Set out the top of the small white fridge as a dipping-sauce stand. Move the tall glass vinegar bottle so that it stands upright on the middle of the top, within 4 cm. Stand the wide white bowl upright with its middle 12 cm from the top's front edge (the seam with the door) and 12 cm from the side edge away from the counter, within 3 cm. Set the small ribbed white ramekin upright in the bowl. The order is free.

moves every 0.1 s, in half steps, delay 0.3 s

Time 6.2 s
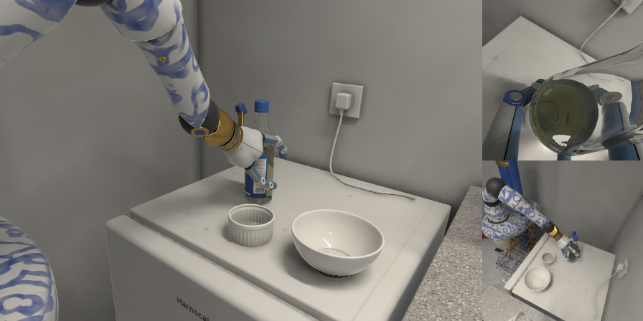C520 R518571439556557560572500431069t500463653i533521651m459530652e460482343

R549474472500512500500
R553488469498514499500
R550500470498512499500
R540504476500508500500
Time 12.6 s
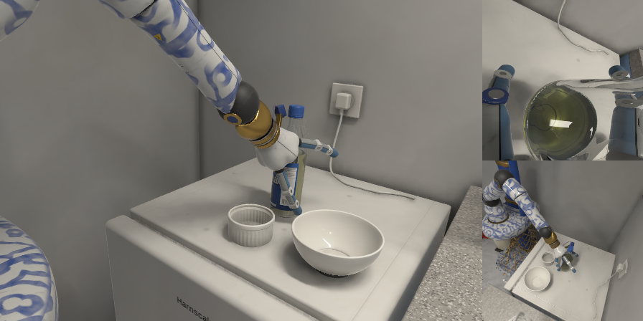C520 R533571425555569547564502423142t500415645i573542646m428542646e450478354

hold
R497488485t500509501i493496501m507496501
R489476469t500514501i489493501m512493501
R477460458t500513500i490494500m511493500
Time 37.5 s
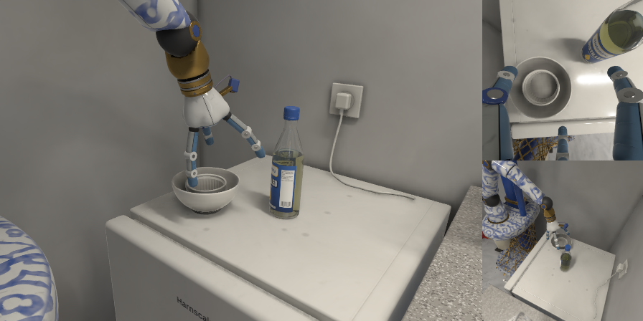C520 R493558413533590530540515410142t500417646i571541647m429541647e430459340

R540472467511484458500
R536474474511486463500
R538484484508490468500
R540498489505494473500e497512544
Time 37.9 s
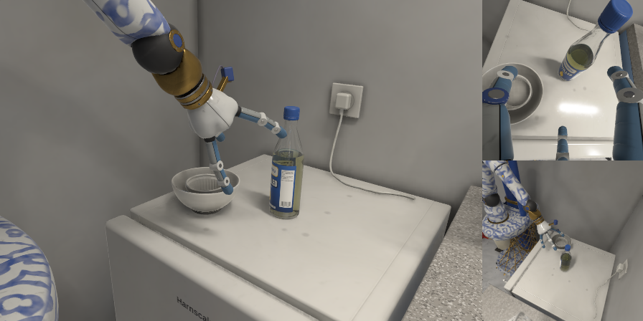C520 R503551405554571546558509419142t500417646i571541647m429541647e422455337

R531510501502498483500
R520518509502500492500
R511514506
hold
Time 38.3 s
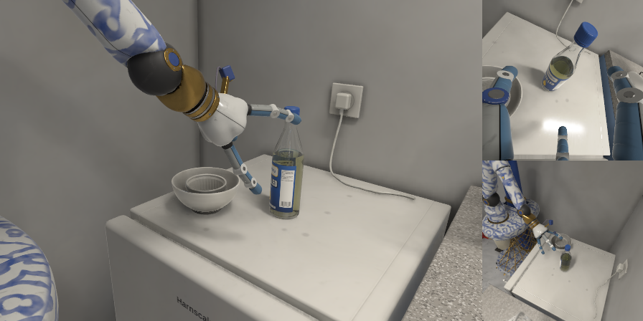C520 R511550403563558552563501423142t500417646i571541647m429541647e420456344

hold
R513510509
R527522521
R542534531
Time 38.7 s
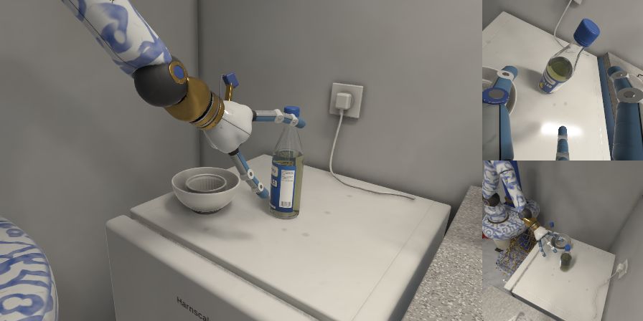C520 R512552404564557552563501422142t500417646i571541647m429541647e421458346

R549540540
R553546542499498497500e545550551
R550546542e542552549
R542540540e536546539
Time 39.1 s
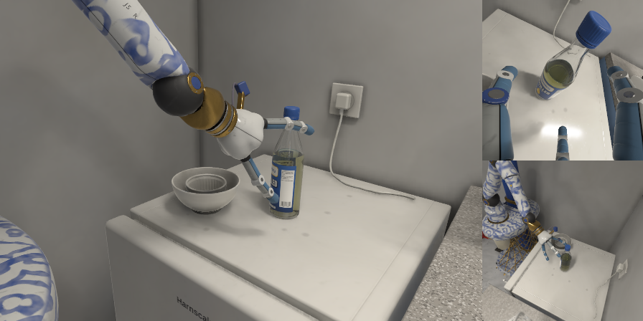C520 R520558410564557552563501422142t500417646i571541647m429541647e429464354

R533532536e527540530
R522522527e517530523
R512514520
R506508510
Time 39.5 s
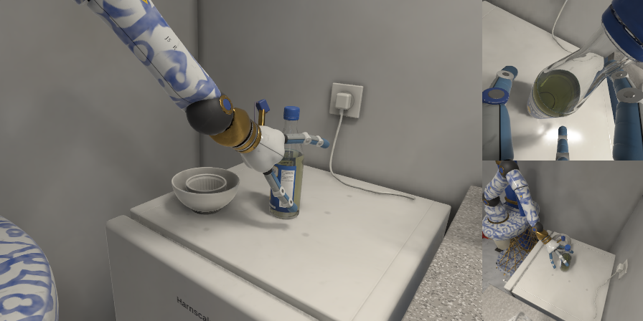C520 R530567419564557552564500423142t500417646i571541647m429541647e437474362

hold
hold
hold
Rt500501499i497498500m503498500
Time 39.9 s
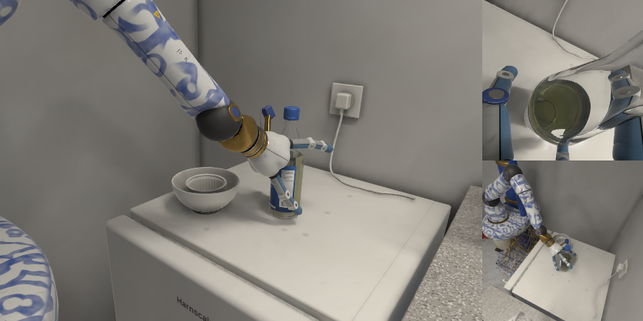C520 R531569422564557552564500423142t500417646i571541647m429541647e439477364

Rt500518505i483490505m517490505
Rt500526507i482490505m518490505
Rt500526506i482490504m518490504
Rt500526503i482489502m518490502
Rt500527501i482489501m518489501
Rt500526498i482489499m518489499
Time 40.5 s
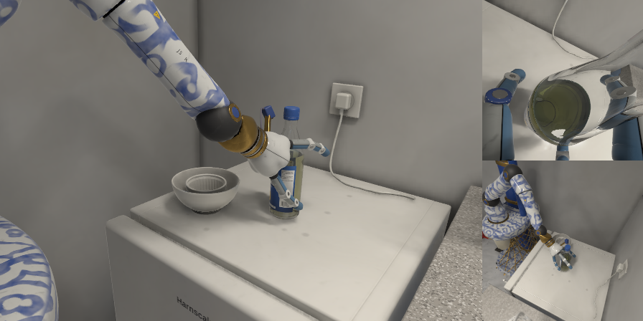C520 R531569422564556552564500423111t500438652i556532651m444532651e439477364

Rt500526496i483490499m517488499
Rt500528494i483490497m515485499
Rt500529493i485489496
Ri489489497
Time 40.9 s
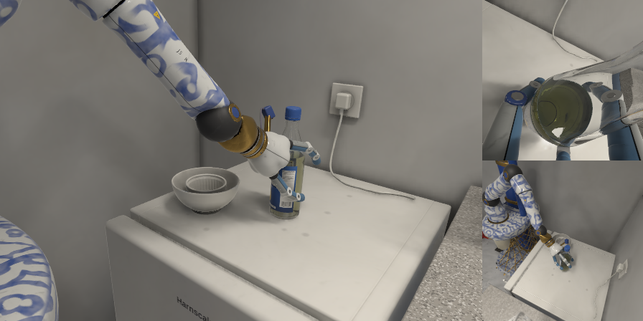C520 R531569422564557552564500423071t500461654i535521652m458529652e438477364

R501500498500500500500i499494500m512483499
R501498498t500528493i502495501
R502486501
R504472505
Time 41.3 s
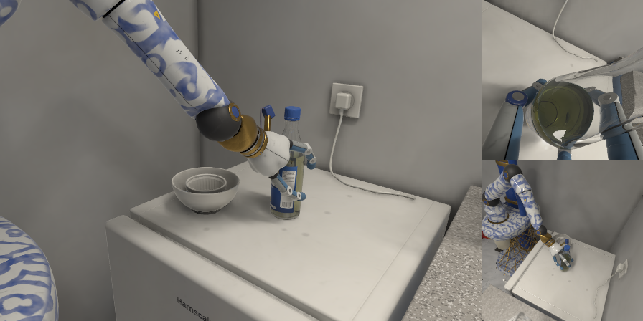C520 R531569422564557552563500423063t500463654i525518650m459530652e439477364

R507460513
R509458518
R515472524
R515490528
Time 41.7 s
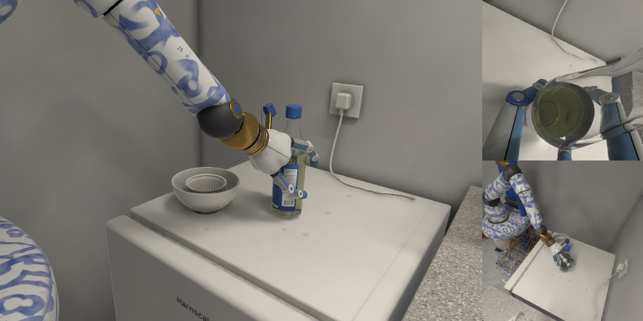C520 R532566422564557552563500423066t500464653i529520651m460531652e439475362

R513502523
R508504515
R503502506
hold
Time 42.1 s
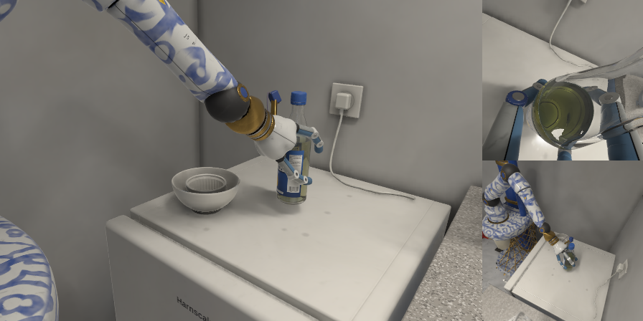C520 R535563428564557552564500423066t500464653i529520651m460531652e441477363

hold
R496496498499500502500
R498496499
hold
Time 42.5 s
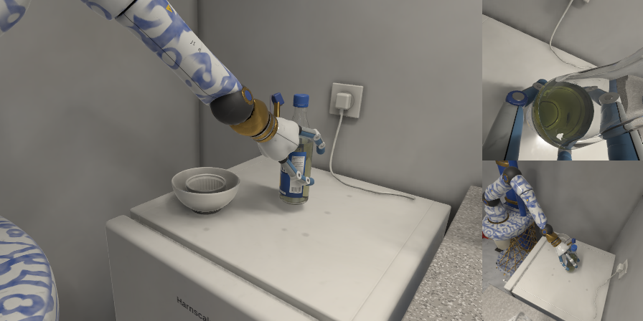C520 R536564430564556552564500423066t500464653i529520651m460531652e441478363

hold
R496504500
R496512500
R496518500
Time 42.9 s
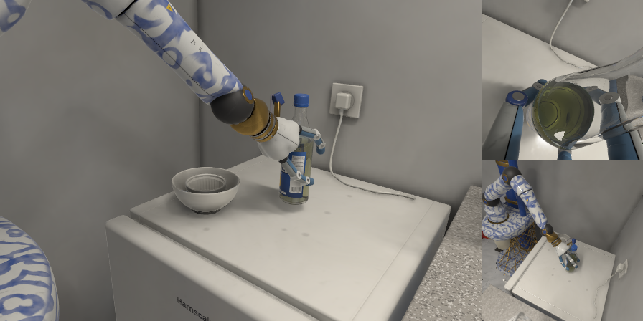C520 R536564430564557552563500423066t500464653i529520651m460531652e442478363

R496518498
R499514497
R499508497
hold
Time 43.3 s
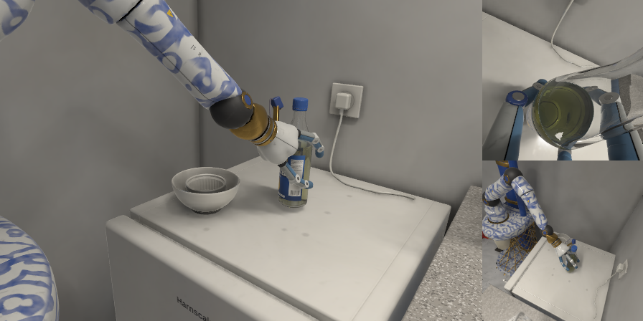C520 R536567430564557552564500423066t500464653i529520651m460531652e442480365

hold
hold
Rt500507498i510506500m490506499
Rt500480499i518510501m490506500
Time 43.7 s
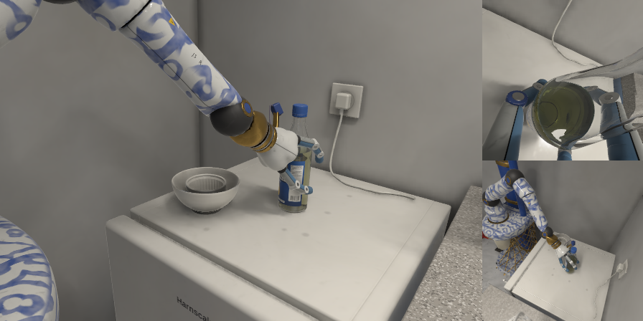C520 R536569430564557552564500423066t500464653i530520651m460531652e442481366

Rt500474499i518510500m487506499
Rt500474498i519508498m486505498
R500504500500502500500t500474495i519508497
Rt500476494i513506498m492503499
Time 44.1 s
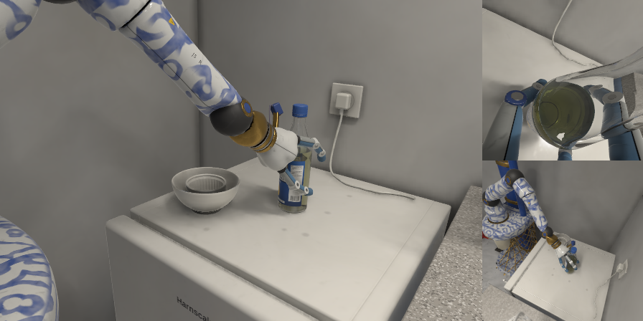C520 R536569430564557552563500423088t500454653i542528652m452536652e442481366

R499502502500500500500t500483495i510505498m488504497
Rt500488496i509505498m487503496
Rt500492497i509504497
Rt500497498i507503497m495500497
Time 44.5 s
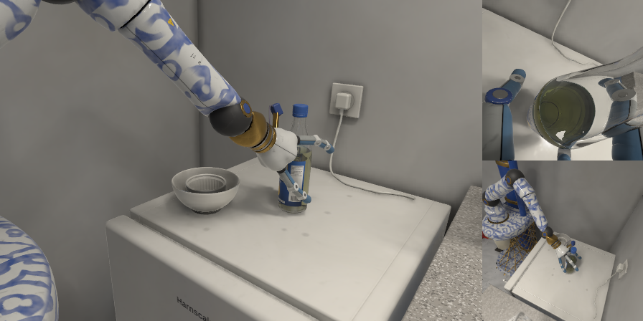C520 R536569430564557552563500422134t500420648i562537649m439541650e442481366

Rt500502500i504502498
Rt500503501
R499496497t500505502i499499501m501499500
R495488484e489486494
